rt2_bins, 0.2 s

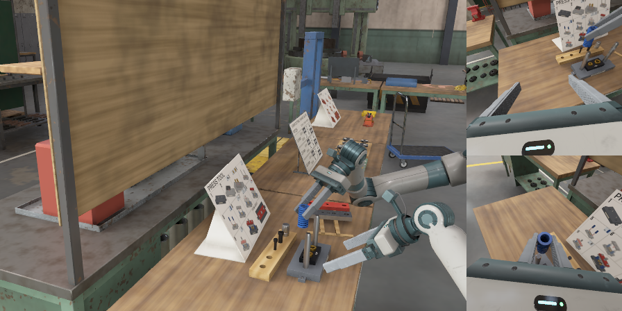R 691 122 226, 57 48 -67, 64 -77 0, 34. L 583 381 233, 72 -30 -63, -39 -92 0, 128. Base. Camera 665 1400 798, 19 -94 -29, -98 -20 2

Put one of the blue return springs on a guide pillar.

0 124 127 127 128 128 128 254 128 128 128 128 128 128 0 128 128 128
